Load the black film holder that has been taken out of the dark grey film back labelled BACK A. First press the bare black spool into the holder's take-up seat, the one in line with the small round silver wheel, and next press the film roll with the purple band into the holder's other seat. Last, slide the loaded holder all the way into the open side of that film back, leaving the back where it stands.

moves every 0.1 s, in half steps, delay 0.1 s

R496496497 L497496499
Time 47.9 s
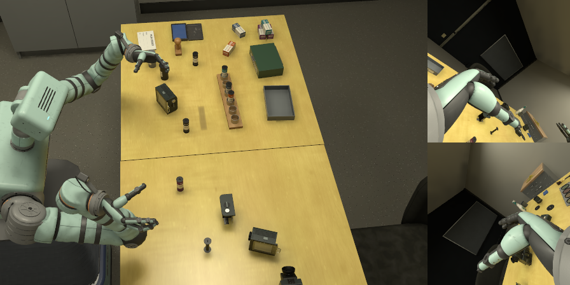C553 R466768402594483531533510406081t513490603i518589604m503590605e446840418 L455790541515484402401497485081t513510603i518411604m503411605e384857591

Rm500499500
Ri498500500m500484499
Ri496500500m500463488 L498498496
Ri496500500m501453468
Ri497500500m502465463
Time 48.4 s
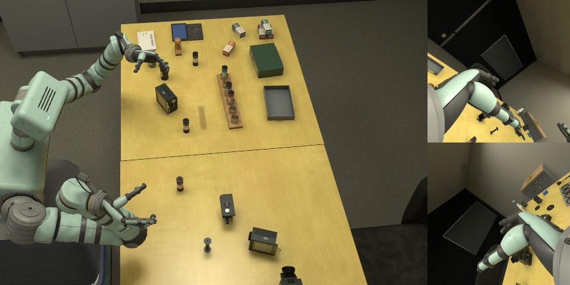C553 R466768401594483531533510406073t513490603i515589604m503562599e446840418 L455790541515484402401497485081t513510603i518411604m503411605e384857591

hold
hold
Rm500499494
Rm500500496
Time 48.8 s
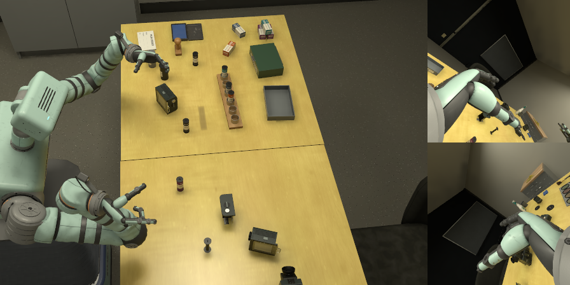C553 R466768401594483531533510406060t513489603i513589604m505536566e446840418 L455790541515484402401497485081t513510603i518411604m503411605e384857591

R493488499m500500497e495498491 L495486498e482474517
R489470497501500497500e488486474 L492468498501500497500e451428540
R486454496e478474460 L489454497e441400542
R487450498e471472452 L492450498e452400529
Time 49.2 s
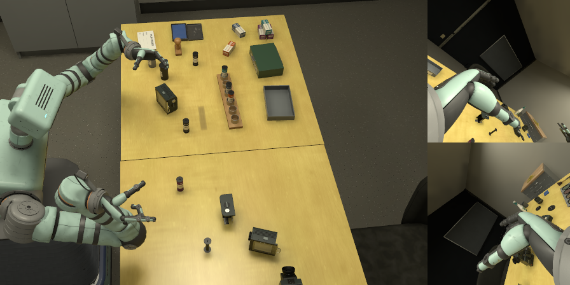C553 R465762402593482531533510406061t513489603i513589604m505536563e444835413 L454784540515484402401498485081t513510603i518411604m503411605e375843598

R495460498e466478450 L499460498e465414515
R504478498e465492453 L506478499e474436507
R509496500499500503500e477504458 L509496500499500503500e487462505
R506502499e491504475
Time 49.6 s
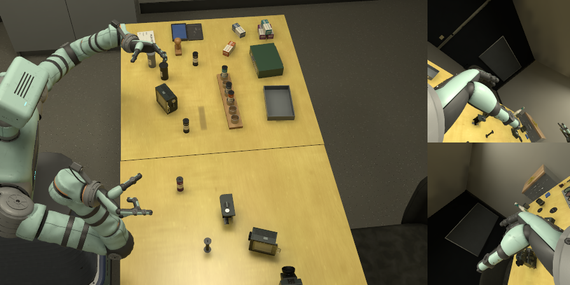C553 R465756401594482531533510406061t513489603i513589604m505536563e438832405 L454778540515484402401498485081t513510603i518411604m503411605e370830600

L502500499
R497494499
hold
hold
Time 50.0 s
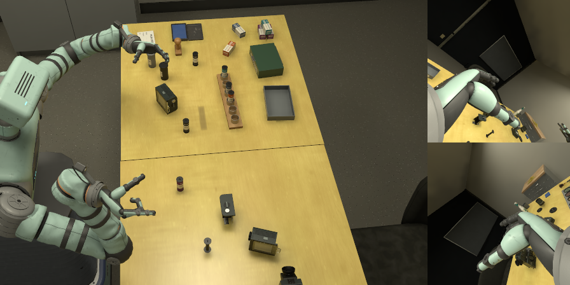C553 R466757402594483531533510406061t513489603i513589604m505536563e437832402 L456779541515484402401497485081t513510603i518411604m503411605e369829600

R494496494502502499500
R498494488504506498500
R497492479506512494500e496506493
R494490469509520488500e493510488
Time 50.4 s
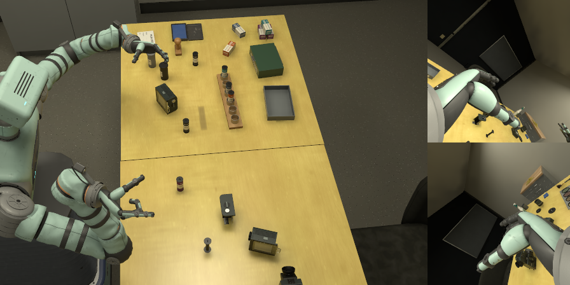C553 R466756400594482527530511405061t513489603i513589604m505536563e437832402 L455779541515484402401497485081t513510603i518411604m503411605e369829600

R489486458512526484500e493512488
R484482454514532479500e491512484
R479478450513536470500
R470474450509538463500
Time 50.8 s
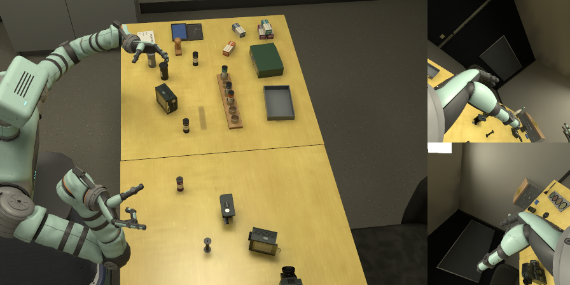C553 R463752388593463501508518402061t513489603i513589604m505536563e435835397 L455779541515484402401497485081t513510603i518411604m503411605e369829600

R462468455505540456500
R452460467499538448500e484516470
R446456484489536442500e483518468
R442456507480530438500e478518464
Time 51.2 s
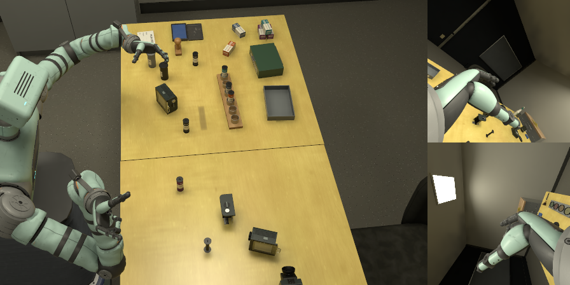C553 R453743381569432478486518403061t513489603i513589604m505536563e432839391 L455779541515484402401497485081t513510603i518411604m503411605e369829600

R444456531467520436500e474518462
R448460558452512437500e472520461
R459472584437500443500e470520457
R477490611426488452500e467518457
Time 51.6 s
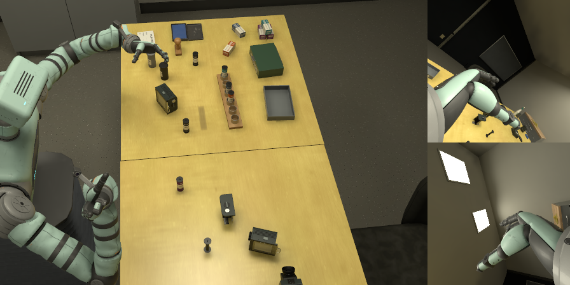C553 R442735391534406496480497402061t513489603i513589604m505536563e428841385 L455779541515484402401497485081t513510603i518411604m503411605e369829600

R498512629416478468500e465514457
R518538641410470486500e463512454
R540568643407466505500e463510454
R561596635408464528500e462506455
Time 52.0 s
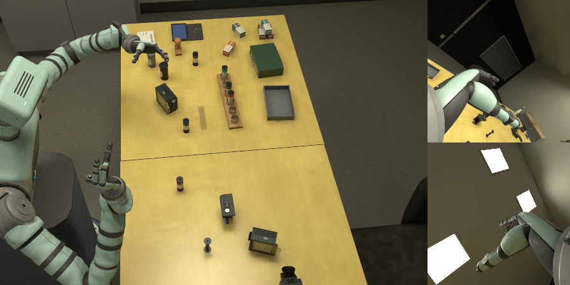C553 R445744427510425566497434425061t513489603i513589604m505536563e419846375 L455779541515484402401497485081t513510603i518411604m503411605e369829600

R577624620414466547500e462502455
R587648596421472564500e462498455
R592668568429482578500e462496455
R592680539440494586500
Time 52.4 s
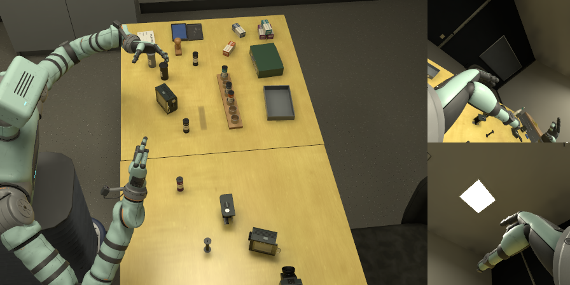C553 R464778451513481597546415477061t513489603i513589604m505536563e410847366 L455779541515484402401497485081t513510603i518411604m503411605e369829600

R587684509452508588500e466492464
R577684483460520586500e468494470
R567674456469530581500e470492471
R555662438474538574500e474490473
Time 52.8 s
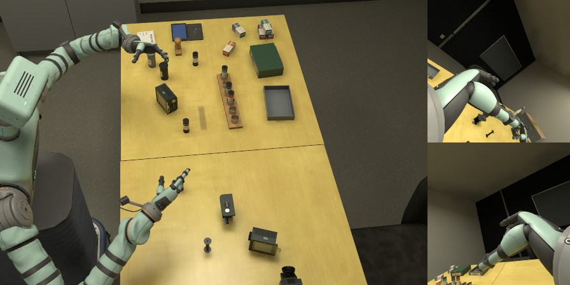C553 R480816449522517596586449490061t513489603i513589604m505536563e404846361 L455779540515484402401497485081t513510603i518411604m503411605e369829600

R544646426480544563500e477492479
R532626416485548552500e479492482
R522606415487548539500e482492485
R513584420490544531500e486494487
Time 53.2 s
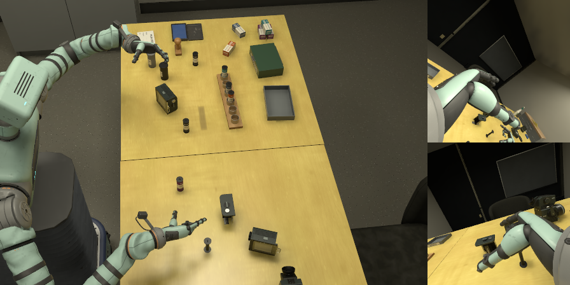C553 R490851430541544580591490459061t513489603i513589604m505536563e397844355 L455779540515484402401497485081t513510603i518411604m503411605e369829600

R507566425492538523500e490494490
R502550437493534516500e492494493
R500536450494528510500e495496496
R499522464497518506500e498498496
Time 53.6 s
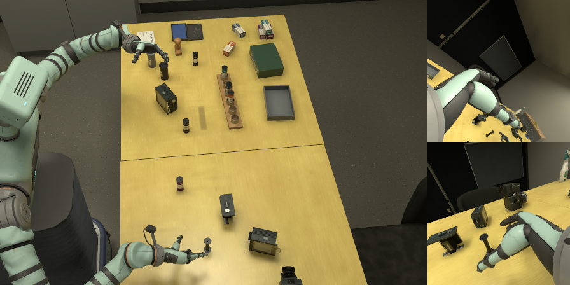C553 R492863416552554567579499439061t513489603i513589604m505536563e395843353 L455779540515484402401497485081t513510603i518411604m503411605e369829600

R497510479497510504500
R498500492
hold
R498498501
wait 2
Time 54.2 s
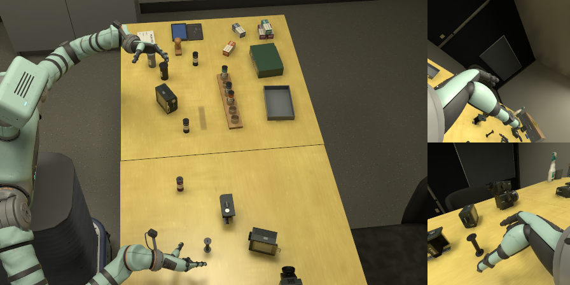C553 R492866412555556562575500434061t513489603i513589604m505536563e394843352 L455779540515484402401497485081t513510603i518411604m503411605e369829600

hold
R497494499
hold
R497494499
hold
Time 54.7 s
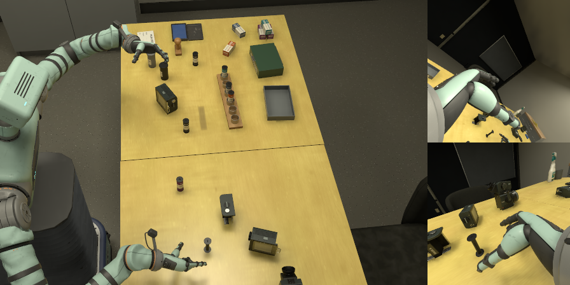C553 R492865412555556562575500434061t513489603i513589604m505536563e394843352 L455779540515484402401497485081t513510603i518411604m503411605e369829600

hold
hold
R502502504t500505501i500496501
R507508508t500510501i500490501
R513516516t500512501i500488501
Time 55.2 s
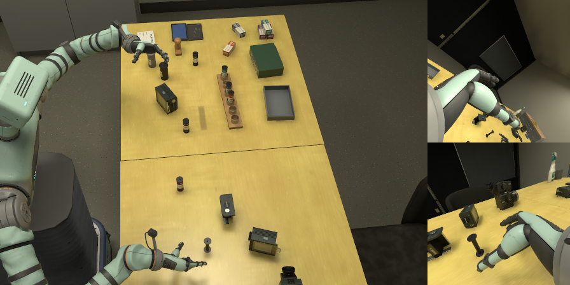C553 R492866412555556562575500434056t513492604i513586605m505536563e394844353 L455779540515484402401497485081t513510603i518411604m503411605e369829600

R519524522t500513500i500487500
R524530523t500512500i500487500
R526532527t500508500i500494500
R524530528500502500500t500509500i500491500m500500499e526522536
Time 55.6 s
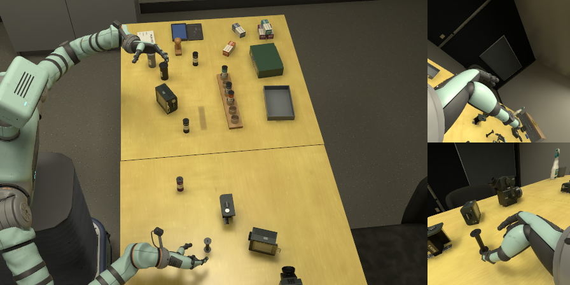C553 R497872417555556562575500434033t513508605i513569605m505536563e398850360 L455779540515484402401497485081t513510603i518411604m503411605e369829600

R522524524t500501500i500498500
R517518518
R510512515t501511498i501488498m500500499 L497496499
R506506511t500501500i500499500m500500501
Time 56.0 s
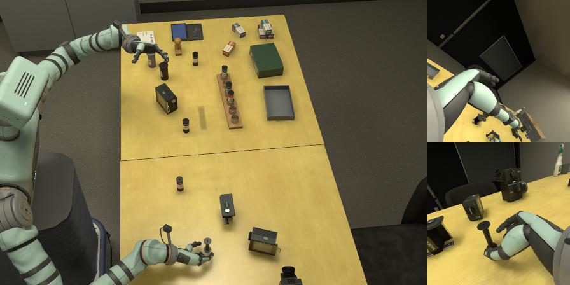C553 R502878422555556562575500434028t513511605i513566605m505536562e402853365 L455779540515484402401497485081t513510603i518411604m503411605e369829600

R505502504t500506500i500495500m500500501
Rt499497501i499506501
hold
R497496499
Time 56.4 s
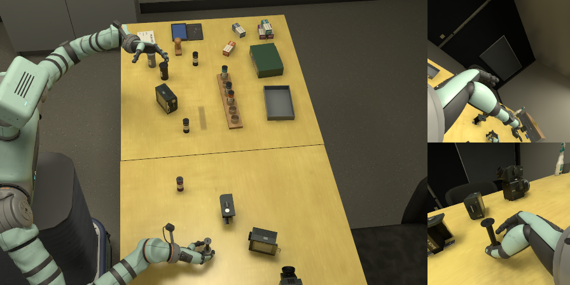C553 R503879423555556562575500434020t513516604i513561605m505536562e403854366 L455779540515484402401497485081t513510603i518411604m503411605e369829600

hold
Rt500505500i500496500
Rt500507500i500494500
R499494498501498502500
Rt500506500i500494500
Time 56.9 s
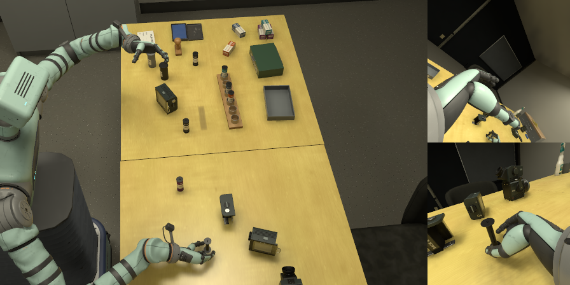C553 R503879423555556562575500434017t513519605i513561606m505536563e403853366 L455779540515484402401497485081t513510603i518411604m503411605e369829600

Rt500506500i500494500
Ri500494500
Rt500505500i500494500
Rt500506500i500494500
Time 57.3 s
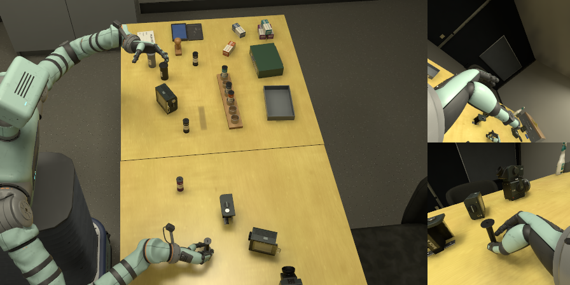C553 R503879423554556563575501434009t513524605i513555606m505536563e403853366 L455779540515484402401497485081t513510603i518411604m503411605e369829600

Rt500506500i501493500
Rt500506500i501493500
Rt500503499i501496499
R498498501t500507497i501493497m500500499
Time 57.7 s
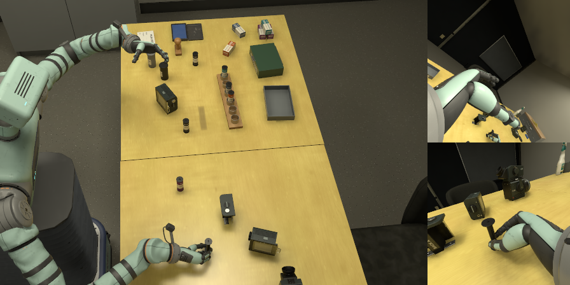C553 R503879423554556563575501434002t513529605i513550607m505536563e403853366 L455779540515484402401497485081t513510603i518411604m503411605e369829600

Rt501511496i502490496m500500497
Rt501511496
Rt501511496i502489496m500500497
R497494499i501489496m500500497
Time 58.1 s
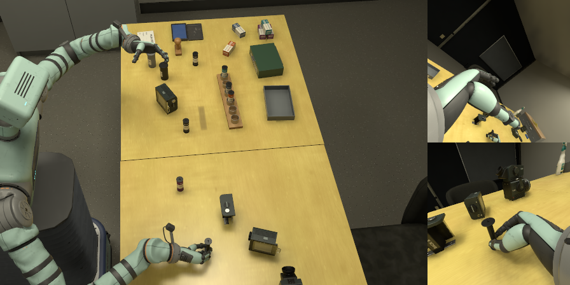C553 R503879423554556563575501434000t513530605i514549606m505537560e403853366 L455779540515484402401497485081t513510603i518411604m503411605e369829600

R497490499
R498488505
R499486514500496500500m500500497
R501486527499492498500
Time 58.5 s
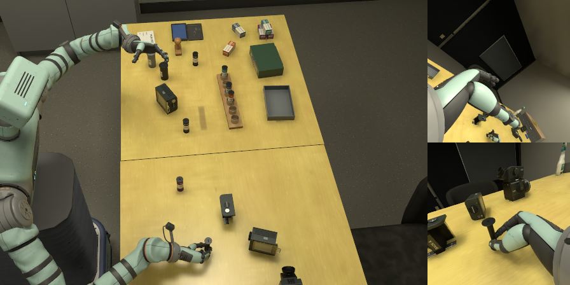C553 R503878424554556563575501434000t513530604i513549606m505537558e404853366 L455779540515484402401497485081t513510603i518411604m503411605e369829600

R503486542499490498500
R502490554500486500500m500500498
R505496559500484500500e532494526
R508500557500486500500e532494528
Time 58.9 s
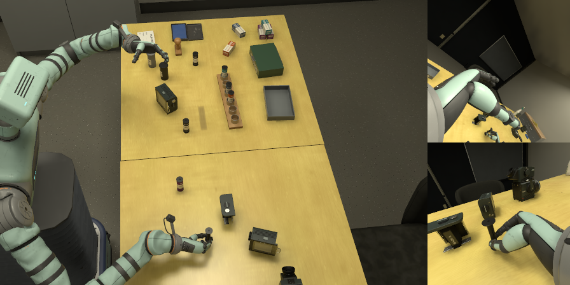C553 R504876435548556567581500442000t513530604i513549606m505537554e409852371 L455779540515484402401497485081t513510603i518411604m503411605e369829600

R513502548500490500500m500501499e528498530
R512502534500494500500
R512502521500496500500
R511500512
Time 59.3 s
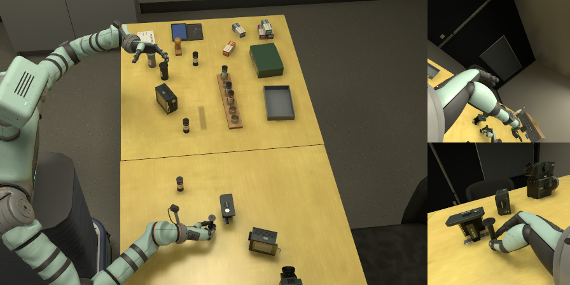C553 R507877445543556570585500447001t513530604i513549606m505538553e414852376 L455779541515484402401497485081t513510603i518411604m503411605e369829600

R508500507
hold
hold
R499496498
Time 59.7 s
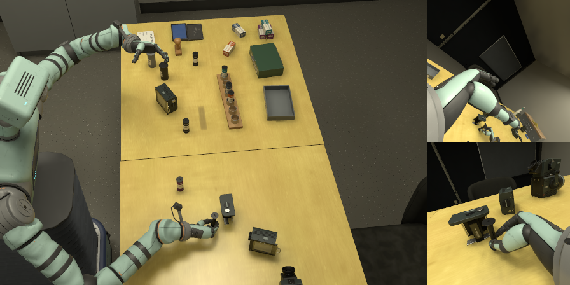C553 R509878446543556571585500448001t513530604i513549606m505538553e415852377 L455779541515484402401497485081t513510603i518411604m503411605e369829600

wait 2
R503498501500500504500
R508500502499500510500
R512500505497500511500
R514498504499500510500
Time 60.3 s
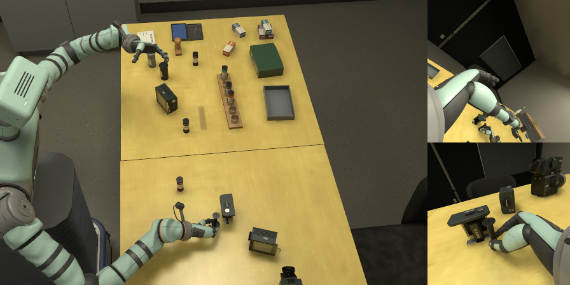C553 R510878447540559570585504448001t513530604i513549606m505538553e418850379 L455779541515484402401497485081t513510603i518411604m503411605e369829600

R514496504499500507500
R513494502500500504500
R508494502499500503500
R504492500
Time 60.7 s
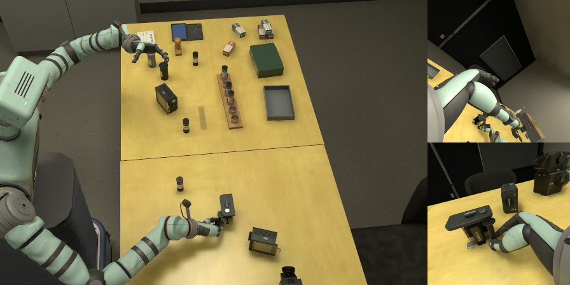C553 R513878448538561570585508448001t513530604i513549606m505538553e420848380 L455779541515484402401497485081t513510603i518411604m503411605e369829600

R503494501
R505496502
R505496502501500497500
R507496501502500495500
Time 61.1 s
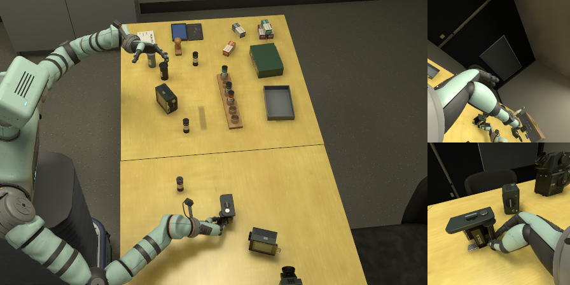C553 R515878448537561570585508448001t513530604i513549606m505538553e422847381 L455779541515484402401497485081t513510603i518411604m503411605e369829600

R508498502501500490500
R508498502500500488500
R508498502501500490500
R506498503502500492500
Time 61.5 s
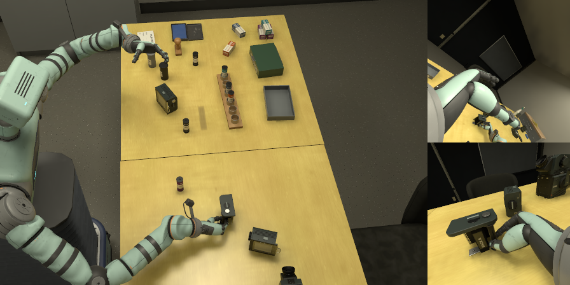C553 R517878449541558570585502448001t513530604i513549606m505538553e421849384 L455779541515484402401497485081t513510603i518411604m503411605e369829600

R506498503t503510497
R505498502
hold
hold
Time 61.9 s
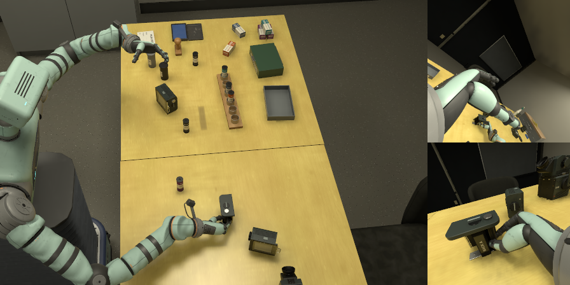C553 R519878450543556571585500448001t514530604i513549606m505538553e422850385 L455779541515484402401497485081t513510603i518411604m503411605e369829600

hold
R497498499t501505499i501495499
R496498500t499500500i500500501
Rt500499500i500501500
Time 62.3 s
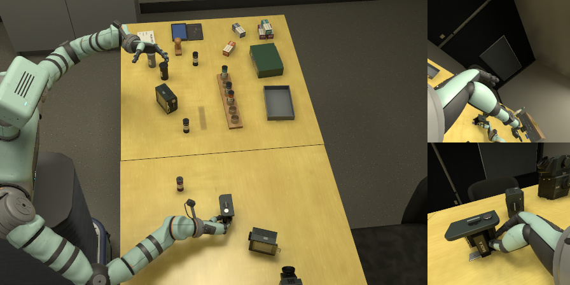C553 R519878450543556570585500448001t514529605i513549606m505538553e422850385 L455779541515484402401497485081t513510603i518411604m503411605e369829600

Rt500498500i500501499
Rt500498500i499502499
Rt500497500i499503500
hold
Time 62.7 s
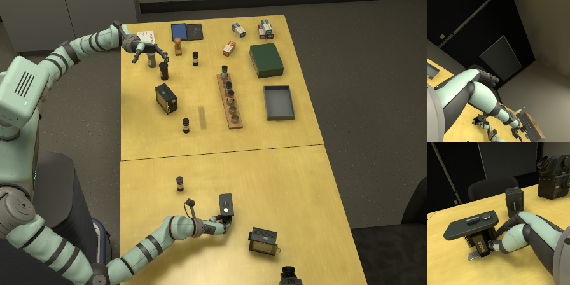C553 R519878450543556570585500448005t513527605i513551606m505538553e421850385 L455779541515484402401497485081t513510603i518411604m503411605e369829600

Rt500499500i500502500m500500501
hold
Rm500500502
Rm500499504
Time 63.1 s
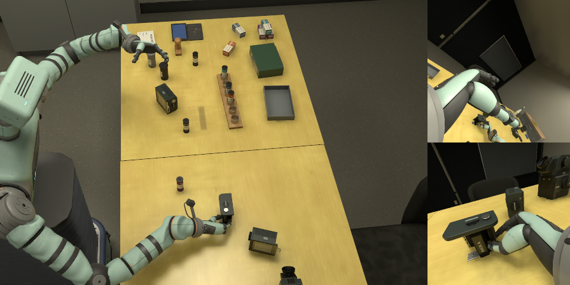C553 R519878450543556570585500448007t513525605i513553606m505538554e421850385 L455779541515484402401497485081t513510603i518411604m503411605e369829600

R495496496m500500504
R492496490m500499505e498496492
R491498487t499500500m500500504e498496488
R491498484m500499503e496498489
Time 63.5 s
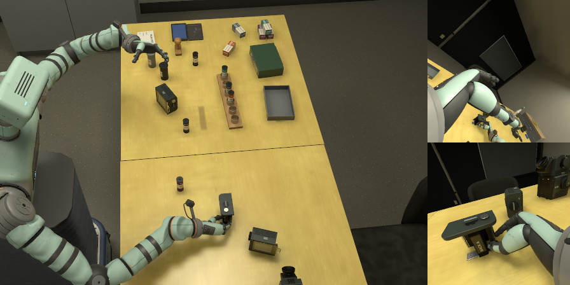C553 R518878449543556570585500448007t513525605i513554606m505537558e421850384 L455779541515484402401497485081t513510603i518411604m503411605e369829600

R499496489m500500502e501496497
R507494496m500500502e506494506
R511496499e510494510
R512498500e510494510
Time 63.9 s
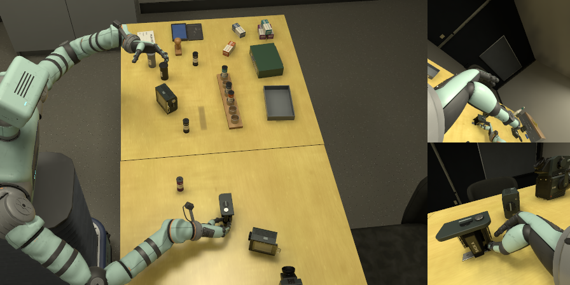C553 R518878447543556571585500448007t513525605i513554606m505536562e421849383 L455779540515484402401497485081t513510603i518411604m503411605e369829600

R509498500e510496510
R506496499e508496510
Re506498506
hold
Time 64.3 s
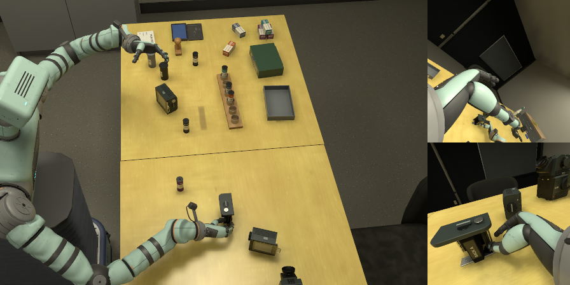C553 R521878447543556571585500448007t513525605i513554606m505536563e422848384 L455779541515484402401497485081t513510603i518411604m503411605e369829600

hold
hold
R495498496t500496500i500504500
R492496493t500490500i500510500
R485492485t500485500i500515500
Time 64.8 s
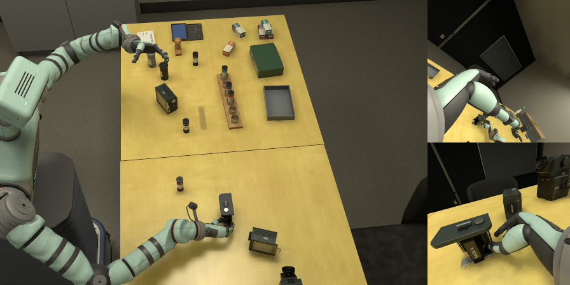C553 R520878447543557570585500448010t512523605i513556606m505537563e422849383 L455779541515484402401497485081t513510603i518411604m503411605e369829600

R476490477499500498500t500487500i500513500
R466482471496498497500
R460470472491494496500e481484453
R451458481483490494500e485474451
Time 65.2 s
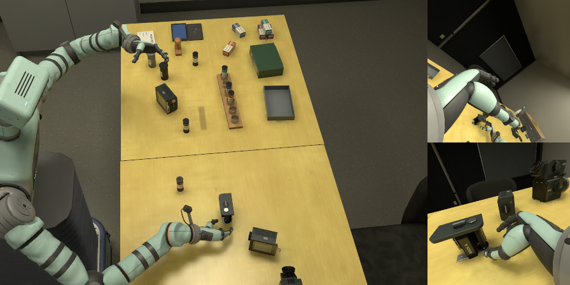C553 R514875442543558569586498449031t512510605i513570606m505537563e417847375 L455779541515484402401497485081t513510603i518411604m503411605e369829600

R443450495475486491500e488468454
R435442511465480487500
R431438524459476484500
R432440530457474485500
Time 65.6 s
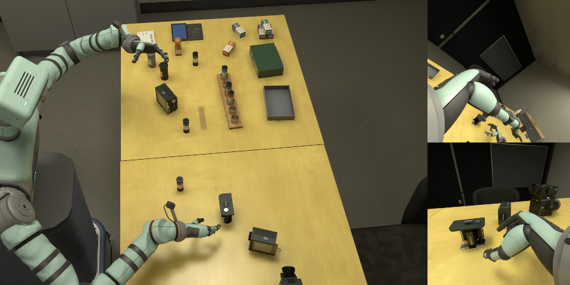C553 R503866441541567562590483459032t512509605i513570606m505537563e415842367 L455779540515484402401497485081t513510603i518411604m503411605e369829600

R438448532456474486500
R444462535455474484500e521462497
R448472538456474483500
R455482538457476485500
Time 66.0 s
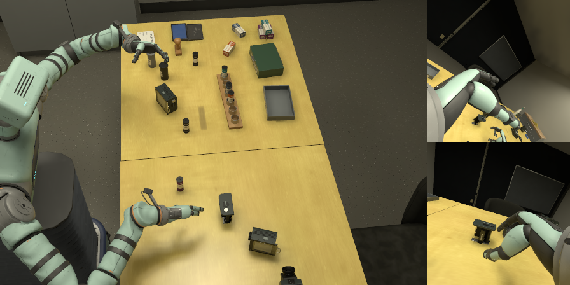C553 R488856449540582542591460490032t512509605i513570606m505537563e419833365 L455779540515484402401497485081t513510603i518411604m503411605e369829600

R459492541456476486500
R461496542456474486500
R461496542457474485500e530486529
R460496540457476485500e530486534
